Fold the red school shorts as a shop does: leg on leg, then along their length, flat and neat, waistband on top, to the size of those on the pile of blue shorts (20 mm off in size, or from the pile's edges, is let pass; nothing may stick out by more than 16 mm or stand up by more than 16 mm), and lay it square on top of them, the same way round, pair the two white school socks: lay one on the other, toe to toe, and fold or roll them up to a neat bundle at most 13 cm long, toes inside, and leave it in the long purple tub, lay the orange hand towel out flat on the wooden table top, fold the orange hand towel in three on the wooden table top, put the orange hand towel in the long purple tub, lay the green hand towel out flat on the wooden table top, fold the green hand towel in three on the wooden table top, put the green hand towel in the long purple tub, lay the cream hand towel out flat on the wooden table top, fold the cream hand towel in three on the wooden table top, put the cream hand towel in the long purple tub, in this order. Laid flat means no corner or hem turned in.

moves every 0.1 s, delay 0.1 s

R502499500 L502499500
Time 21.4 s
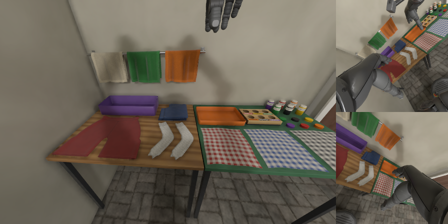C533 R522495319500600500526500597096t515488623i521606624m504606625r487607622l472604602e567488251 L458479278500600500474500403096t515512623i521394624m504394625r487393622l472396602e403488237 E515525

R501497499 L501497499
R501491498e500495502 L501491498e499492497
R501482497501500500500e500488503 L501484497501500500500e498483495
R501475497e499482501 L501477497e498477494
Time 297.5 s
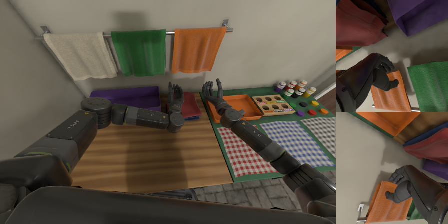C553 R563603379497441581466577554035t515522624i521572625m504571625r487572622l472575610e609606259 L505603372489444582476421443035t515478624i521429625m504428625r488427621l473425609e436585314 E505552

R495499509509501493500 L506499510507500508500e513496503
R495498509509501494500 L506499509507500507500
R495499508507501494500e471518501 L504499509507500506500
R495500508506501494500e479510505 L504500509507500506500
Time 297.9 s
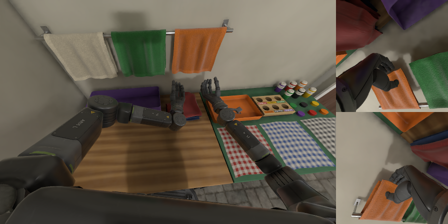C553 R561602383491432572475572565035t515522624i521572625m504571625r487572622l472575610e594617259 L509603377497434575486426434035t515478624i521429625m504428625r488427621l473425609e442584315 E505552

R495499507506501495500e486504508 L504499509506499505500
R494499507506501496500e495498511 L504498508506499504500
R495498507506501497500 L503498507506499504500
R496499506506501497500 L503499506505499504500
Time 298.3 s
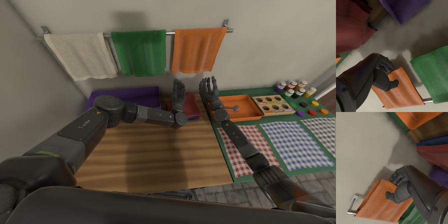C553 R559603386488427568480569570035t515522624i521572625m504571625r487572622l472575610e591617262 L511602380501428569491431428035t515478624i521429625m504428625r488427621l473425609e446585315 E505552

R497498505505501497500 L502499506504500503500
L501499503503500502500
hold
hold
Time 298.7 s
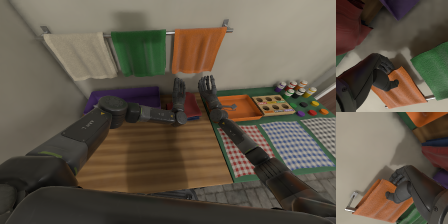C553 R558602388486424563483564575035t515522624i521572625m504571625r487572622l472575610e593614266 L512602383504423564495436424035t515478624i521429625m504428625r488427621l473425609e449585314 E505552

L498499499
hold
hold
hold
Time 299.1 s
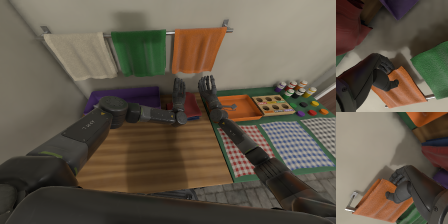C553 R558602388486424563483565575035t515522624i521572625m504571625r487572622l472575610e593614266 L512602383504423564495436423035t515478624i521429625m504428625r488427621l473425609e449585314 E505552

R498498499 L498499499
hold
hold
hold
R499498503t500497500i500502500m500503500r500503500l500502500 L499499503t500503500i500497500m500497500r500498500l500498500
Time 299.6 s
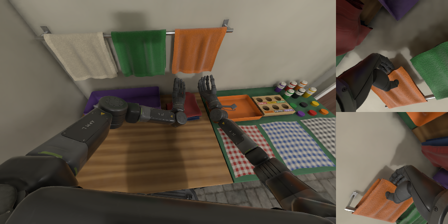C553 R558602388486424563483565575035t515522624i521572625m504571625r487572622l472575610e593614266 L512602383504423564495436423035t515478624i521429625m504428625r488427621l473425609e449585314 E505552

R499498507t500495500i500505500m500505500r500505500l500505500 L498499508t500505500i500495500m500495500r500495500l500495500
R498498510 L498498512i500495500m500495500
R498500511 L498498513
R498499512 L498498513
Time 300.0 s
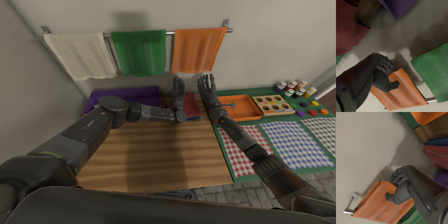C553 R558602392486424563483564575044t515518624i521577626m504576625r487577622l472579610e592612270 L512602387504423564495436423044t515483624i521423625m504423625r488423621l473421609e450585314 E505552

R498499512 L497498513
R498498512 L498498513
R498498512 L498498513
R498497510 L498497511
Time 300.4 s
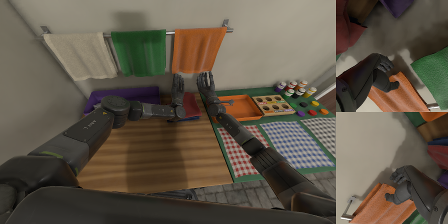C553 R558602397486423563483564575044t515517624i521577626m504576625r487577622l472580610e590609276 L511602393504423564495436423045t515483624i521423625m504423625r488422621l473420609e452585314 E505552

R499495508 L498495509
R499492505 L499492505
R499490503 L499490503
R498489501 L498489501
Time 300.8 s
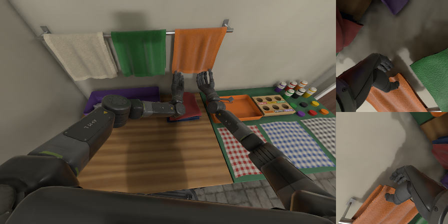C553 R558600400486424563484564575044t515517624i521577626m504576625r487577622l472580610e589608278 L511600396504423564495436423045t515483624i521423625m504423625r488422621l473420609e452584315 E505552

R498489500 L498489500
R499491499 L499490499
R499492498 L499492498
L499495498
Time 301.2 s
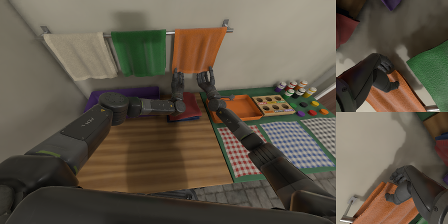C553 R557596400486424563483565575044t515517624i521577625m504576625r487577622l472580610e589608278 L511596396504423564495436424045t515483624i521423625m504423625r488422621l473420609e450581316 E505552

hold
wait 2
R499498498t500506500i500495500m500496500r500495500l500497500 L499499498t500493500i500505500m500505500r500505500l500505500
L499499497
R499498497i500495500m500496500r500495500l500497500 L499498496i500505500m500505500r500505500l500505500
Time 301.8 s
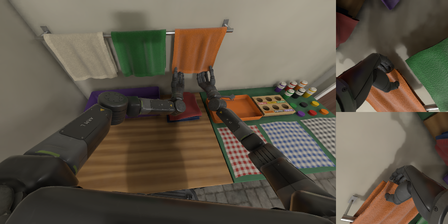C553 R557596400486424563483565575040t515520624i521575626m504574625r487575622l472578610e589609277 L511596396504423564495436423039t515480625i521426625m504425625r488425622l472423609e450581316 E505552

R499498496t500504500i500495500m500496500r500495500l500497500 L499498496t500495500i500504500m500505500r500505500l500505500
R499498496t500503500i500495500m500496500r500495500l500496500 L500498497t500496500i500504500m500505500r500505500l500505500
R499498497t500503500i500495500m500496500r500495500 L499498497t500496500i500504500m500505500r500505500l500505500
R500498497t500504500i500494500m500496500r500495500l500496500 L499498497t500496500i500504500m500505500r500505500l500505500
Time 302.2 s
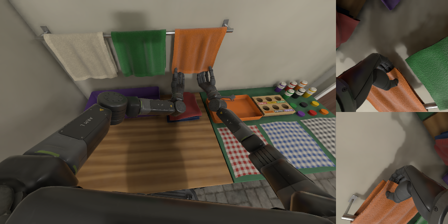C553 R557596399486424563483565575029t515525624i521568626m504569625r487568622l472574610e589609276 L511596395504423564495436423027t515474625i521431625m504432625r488431621l472429609e450581316 E505552

R500498497i500494500m500496500r500495500l500496500 L499498497t500495500i500504500m500505500r500505500l500505500
R499497497t500504500i500494500m500496500r500495500l500496500 L499498497t500495500i500504500m500505500r500505500l500505500
Rt500504500i500494500m500496500r500495500l500495500 L499498497t500496500i500505500m500505500r500505500l500505500
R499497498t500504500i500494500m500496500r500495500l500495500 Lt500495500i500505500m500505500r500505500l500505500
